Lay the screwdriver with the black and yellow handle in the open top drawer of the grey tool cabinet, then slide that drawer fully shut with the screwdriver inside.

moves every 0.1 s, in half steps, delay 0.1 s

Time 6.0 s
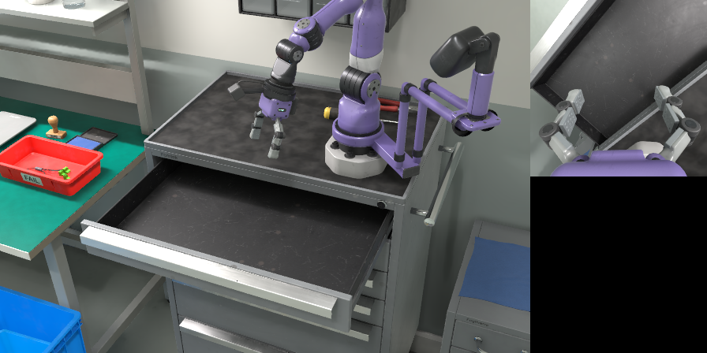C534 R491679535472594483459504591082

hold
R487502513498504500500
R467506536497510503500
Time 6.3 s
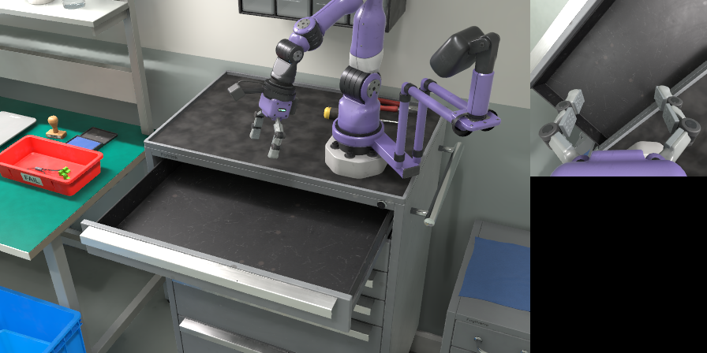C534 R490680536471594483460504591082

R454512556495526505500
R448512568490546511500
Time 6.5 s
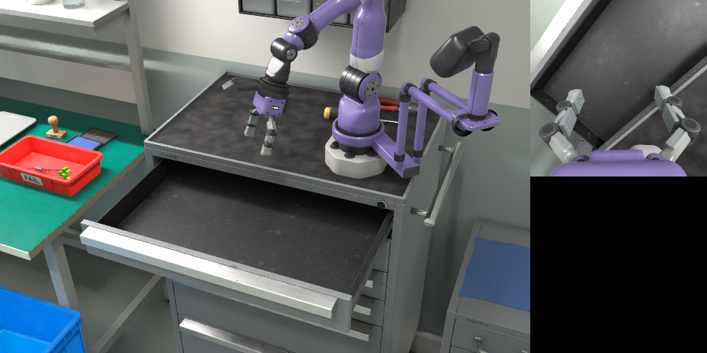C534 R485681542468593483468506594082

R449512570487560513500
R455510564487566513500
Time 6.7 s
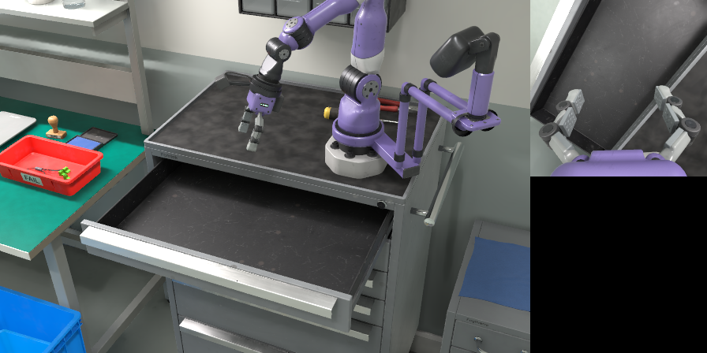C534 R479682550460591486489510599082

R463510560487568515500
R467508559490568517500
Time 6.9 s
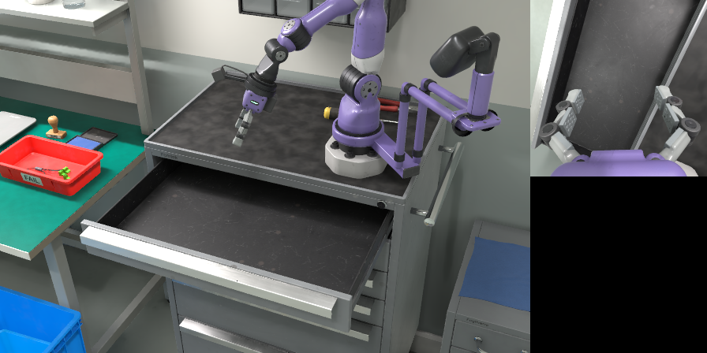C534 R475683557453588493513515598082

R472508562492568516500
R476510563492568518500
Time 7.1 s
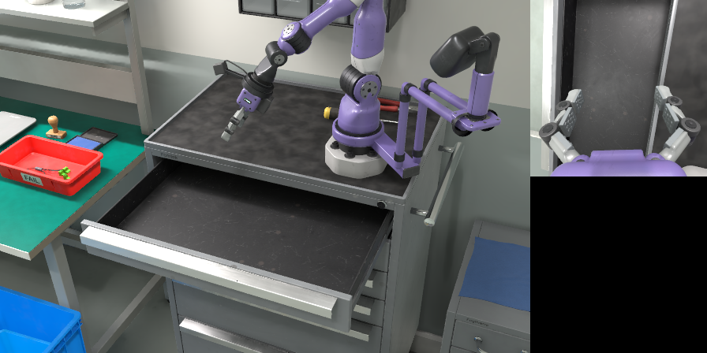C534 R472684563447585502536520591082

R481510566494568518500
R483510568497570515500
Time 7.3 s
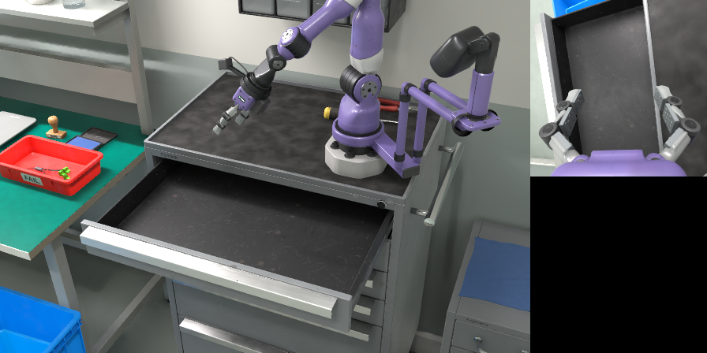C534 R470685571444582514557526578082

R490510570498570511500
R496510571498570509500
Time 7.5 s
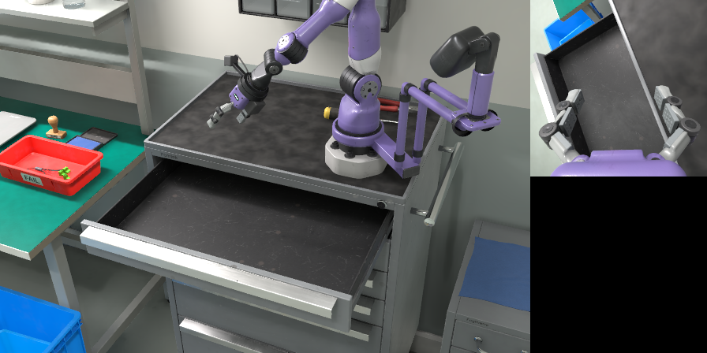C534 R468687580448580531578530555082

R504510571499570506500
R513510571500570502500
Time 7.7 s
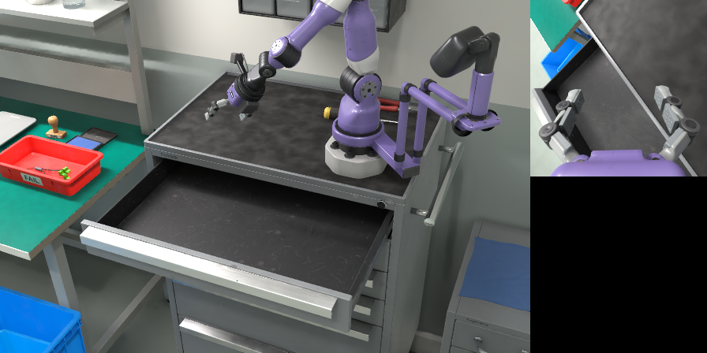C534 R469688586454579540587531539082

R519510572500572502500
R525510570502572501500
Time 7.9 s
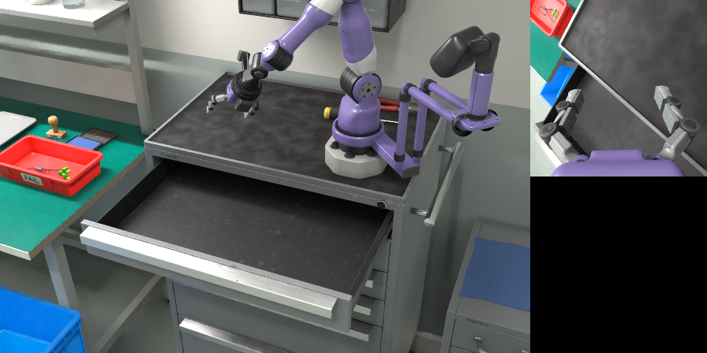C534 R471689594466579551594532514082

R530510567504570501500
R533510562506570501500
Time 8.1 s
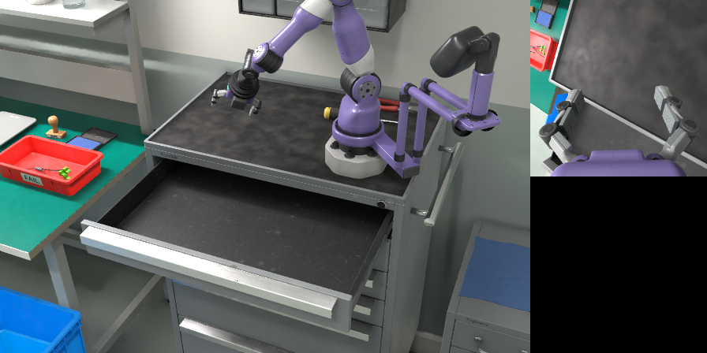C534 R474690601480578559594532490082

R537510559508570498500
R539510559507570496480
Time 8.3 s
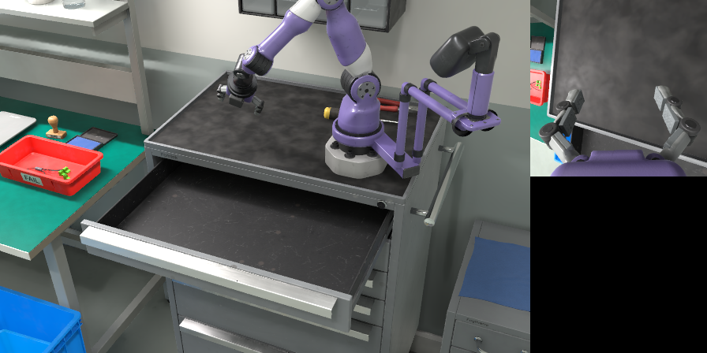C534 R478691608497577564589532466082

R542510556509570496500
R545508551509570494500
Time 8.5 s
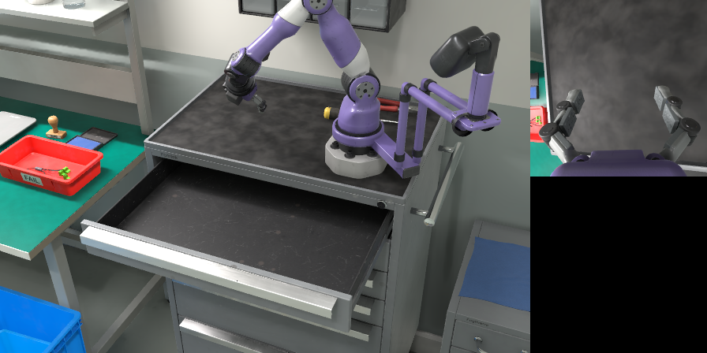C534 R482693615515575564577532445082

R550508546506568490500
R553510541503568487500
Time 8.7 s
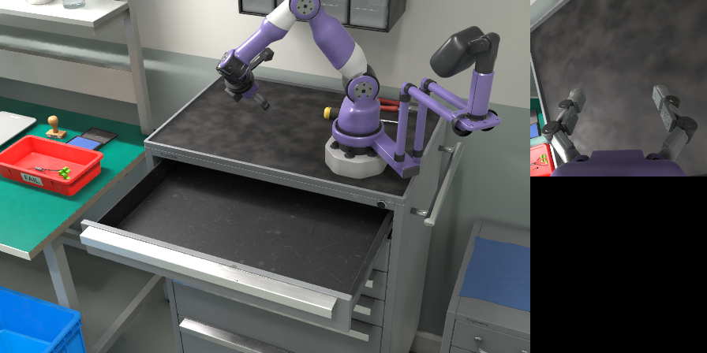C534 R488694620534573559561530427063

R555510534501568485500
R560508527497568486500
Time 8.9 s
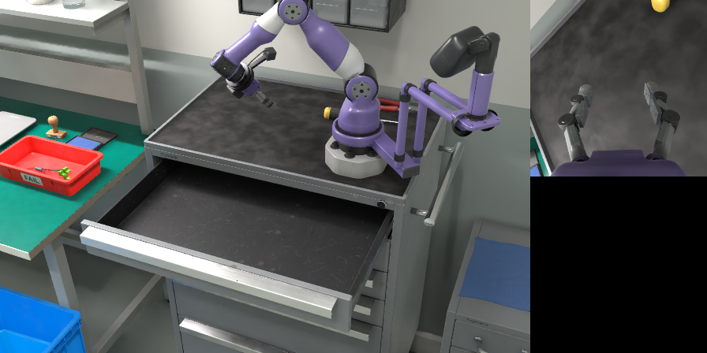C534 R496695624556570544537526411062

R565508522493568489500
R570510518490566492500
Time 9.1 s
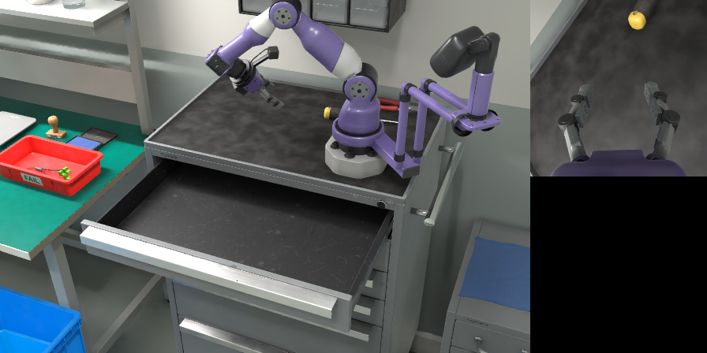C534 R501696626565569530519523405062

R578514519486560491500
R589516520483552490500
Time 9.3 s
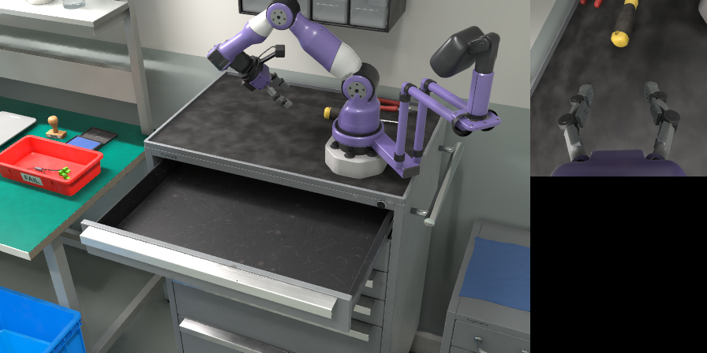C534 R510697628572569510496518402062

R585516519488536491500
R570514516494518493500
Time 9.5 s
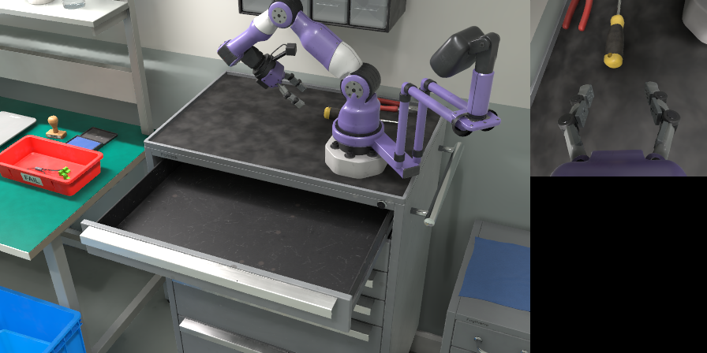C534 R519699630575566495482513403062

R544510510
hold
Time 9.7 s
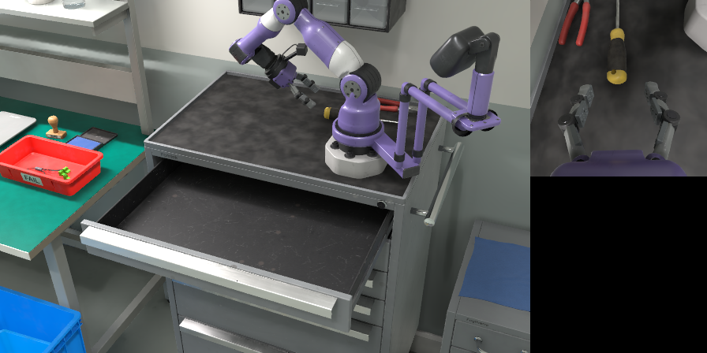C534 R525700632575565492479512403062

R502500501
hold
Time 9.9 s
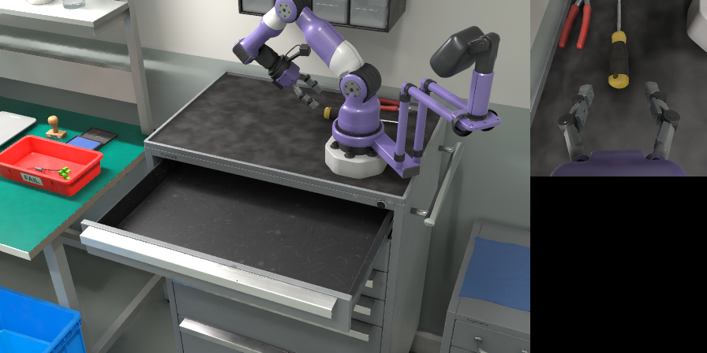C534 R525700632576565492479512403062

hold
R512510499
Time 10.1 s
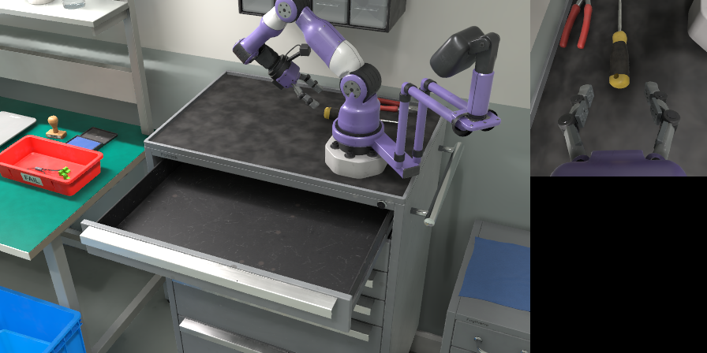C534 R525700632576565492480512403062

R530528497500498500500
R540538495500496500500
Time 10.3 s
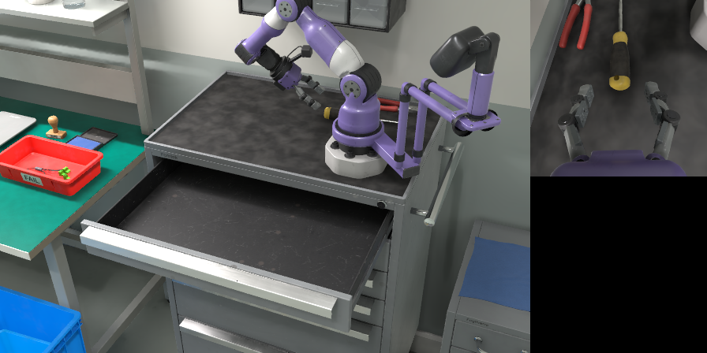C534 R529704632576565493481512403062

R542538496
R534532496
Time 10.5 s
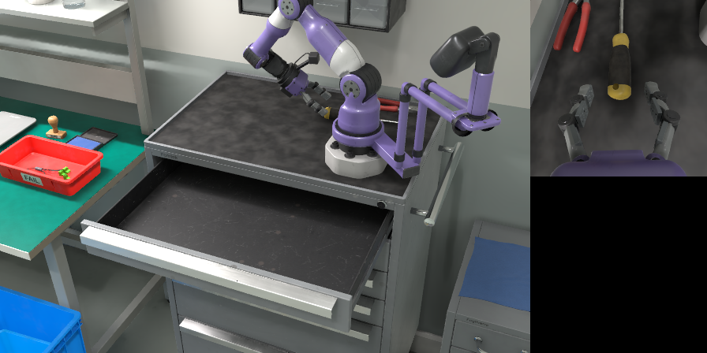C534 R533708631576565494482512402062

R522522497500500502460
R512512499500500502460
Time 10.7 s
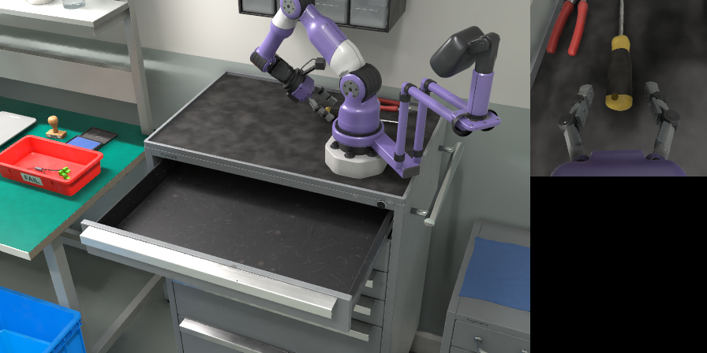C534 R536710631576565494482512403062

R506504501500500500460
R504502501
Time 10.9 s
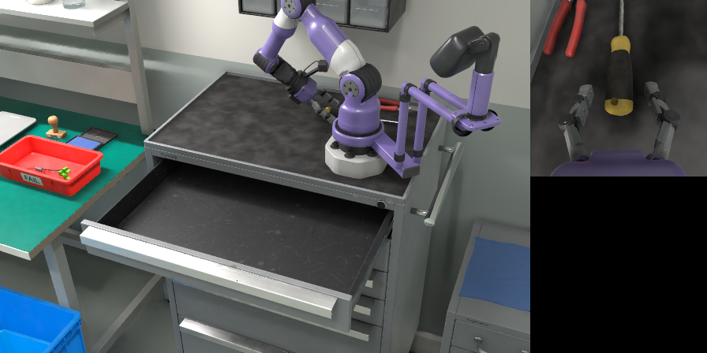C534 R536711631576565494481512403061

hold
R500500500500500500460
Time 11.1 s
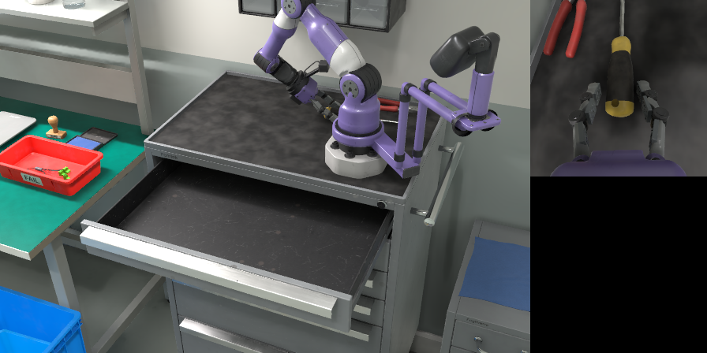C534 R537711631576565494481512403034

R500500500500500500490
R500500500500500500490
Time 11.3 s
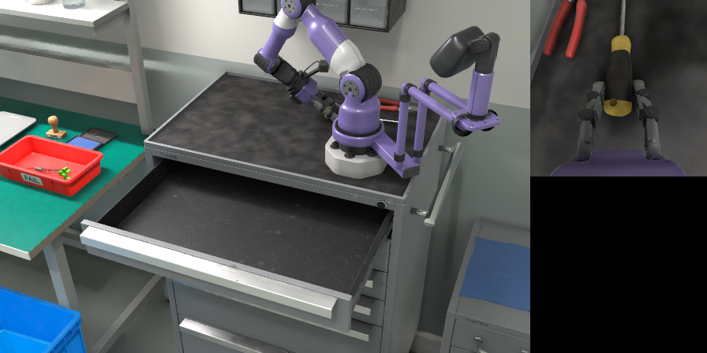C534 R537711631576565494481512403033

R500500500500500500490
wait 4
R489476498500498500500
R473454498500496500500
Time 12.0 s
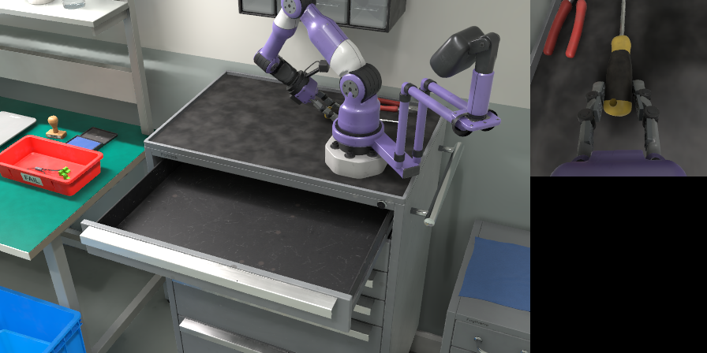C534 R536709631575565494482512402033

R445450501500490500500
R420458502500480498500
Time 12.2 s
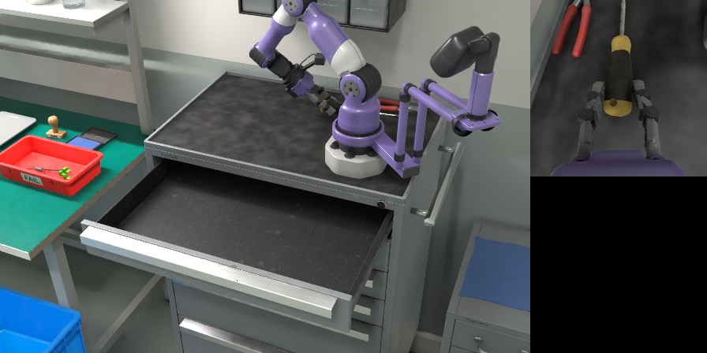C534 R530703631575566497485512402033

R407470499500466498500
R403482498500456500500
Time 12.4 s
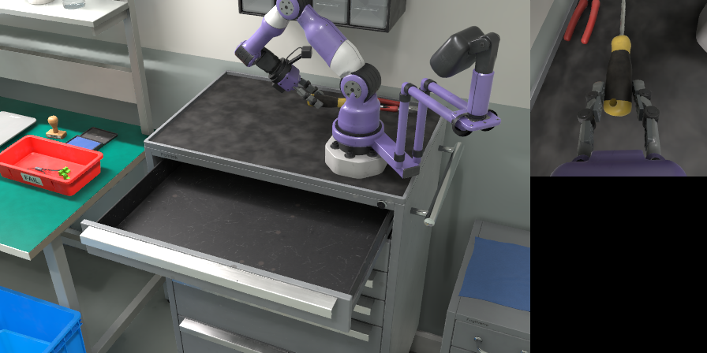C534 R520700631576565506498512401033

R406490493500450500500
R411492488500446500500
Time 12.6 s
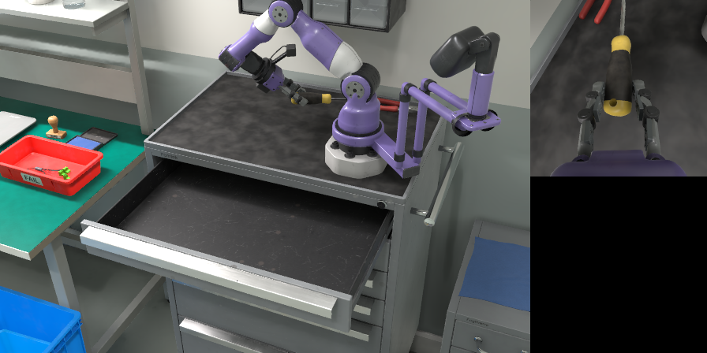C534 R510699630573565520516512402033

R413494479500444500500
R415496471500444500500
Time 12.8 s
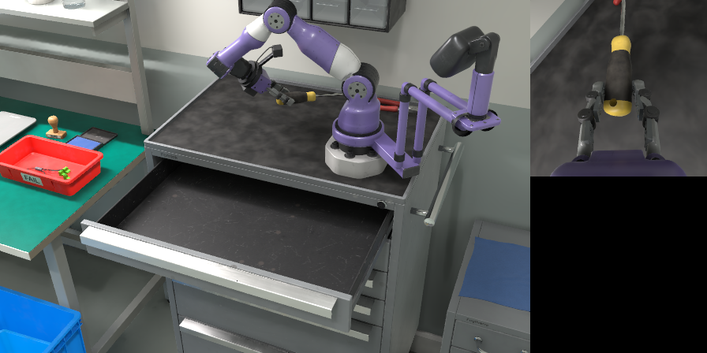C534 R500698628567565535536512408033

R418496464498444500500
R422496457498444500500
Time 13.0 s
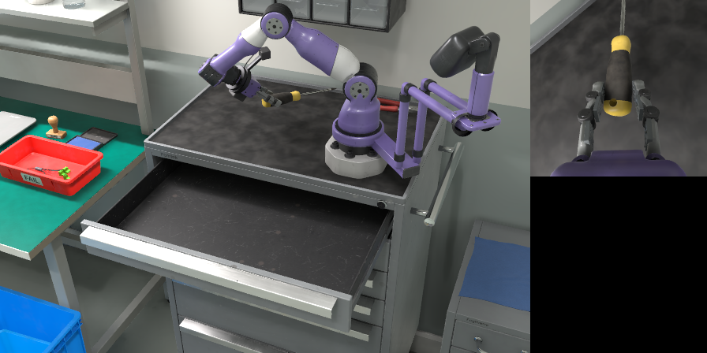C534 R491697624558565548555512417033

R426498450500444500500
R429500445500444500500
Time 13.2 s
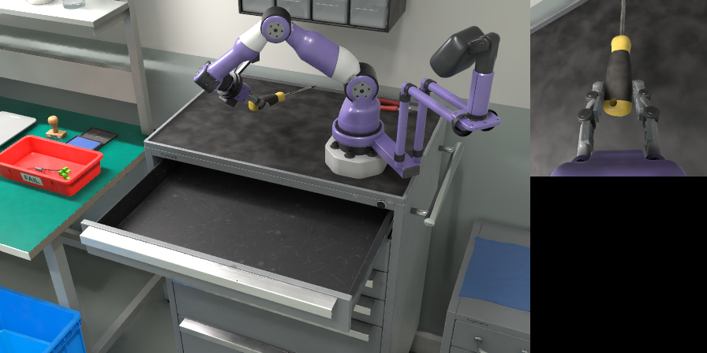C534 R483697619547565560571512431033

R432500440500446500500
R435500435500446500500
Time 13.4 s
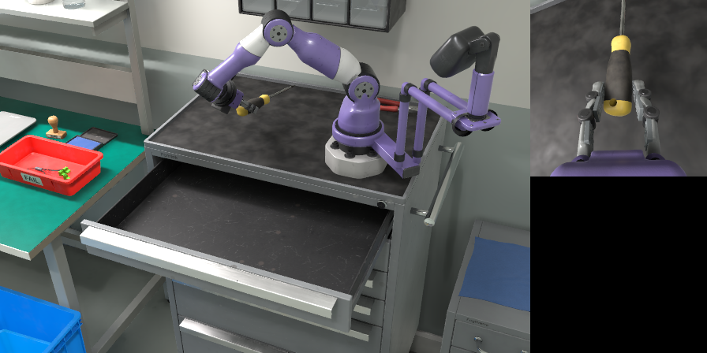C534 R476697612534565568584512447033

R442502429500444500500
R447502424498444500500
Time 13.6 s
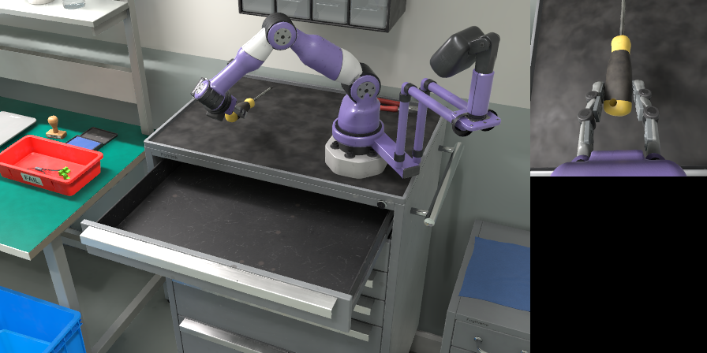C534 R469697605519565574593512466033

R454502420498444500500
R462504418500444500500
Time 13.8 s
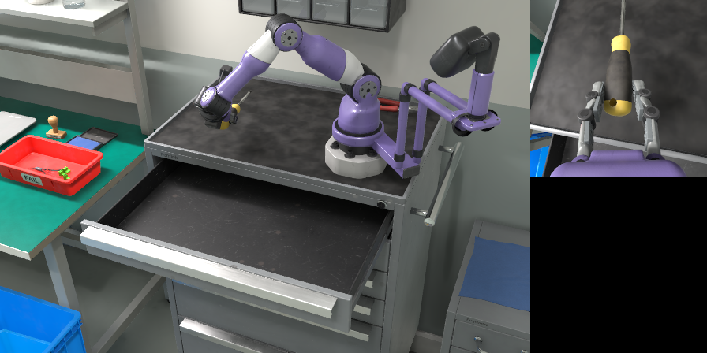C534 R464697596503565576598512486033

R468504415500444500500
R473504412498444500500
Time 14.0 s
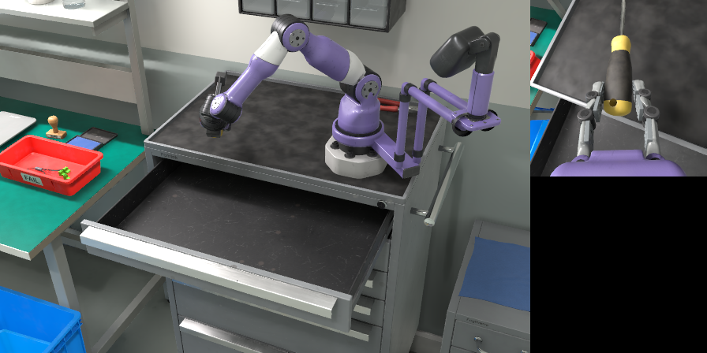C534 R460698584483565574599512512033

R481506410498444500500
R489506408500444500500
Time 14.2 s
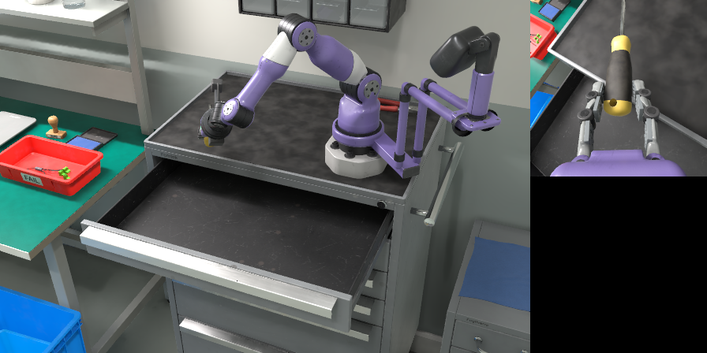C534 R458698577471565570595512528033

R493504407500444500500
R493506407500446498500
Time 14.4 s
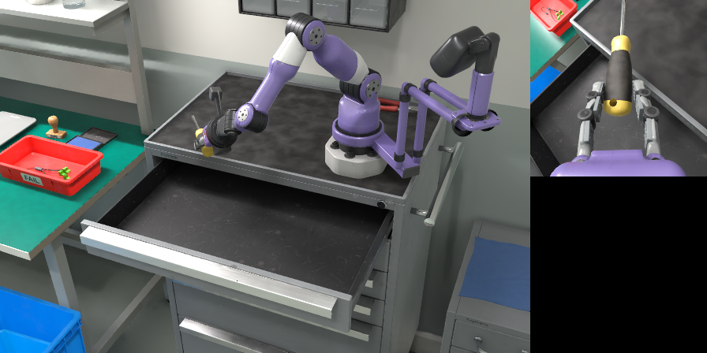C534 R458699567457565563587512547033

R494508407500444500500
R495510409498444500500
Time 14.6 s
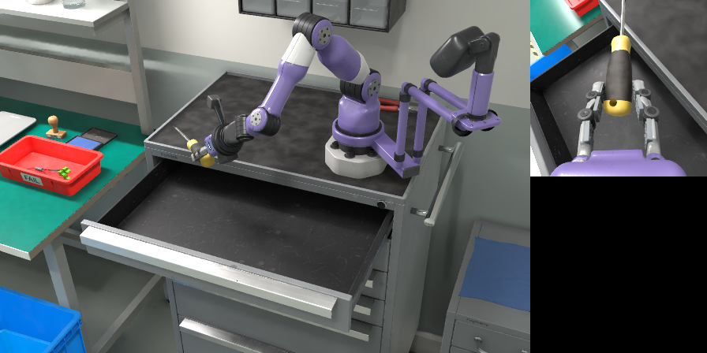C534 R457700557445565553576512564033

R497520410498444500500
R497532410500444500500
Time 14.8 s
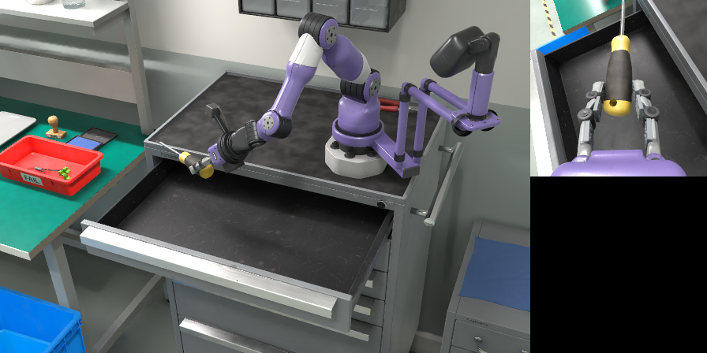C534 R457702547435565540561512578033

R497550417500448500500
R497568427500454500500
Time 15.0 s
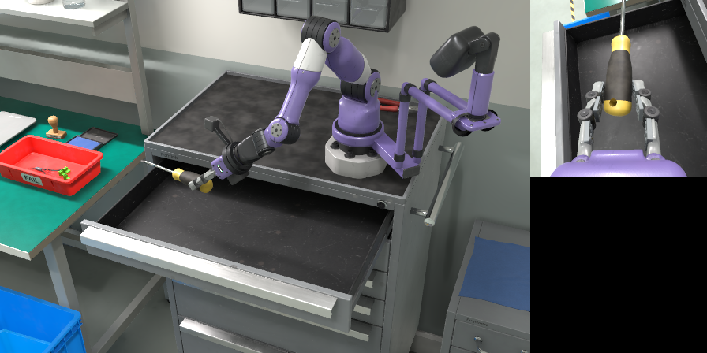C534 R456707538429565527544512589033

R499582445500464500500
R501590463498476499500
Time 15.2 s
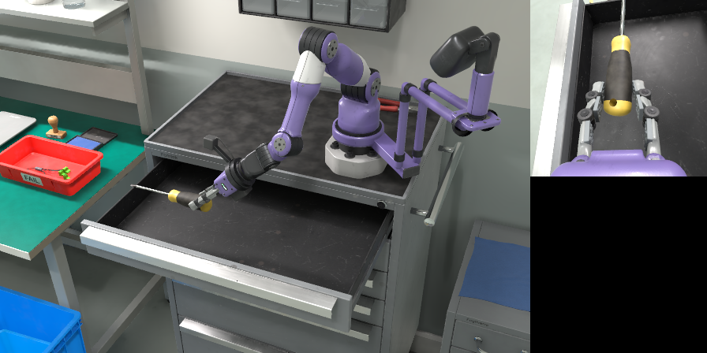C534 R456716532426565517532511594033

R502586481498488499500
R501576494
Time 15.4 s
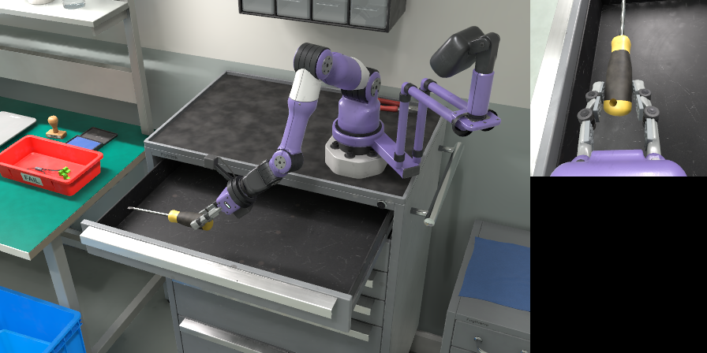C534 R456727529425565513527512596033

R501562498
R502550500
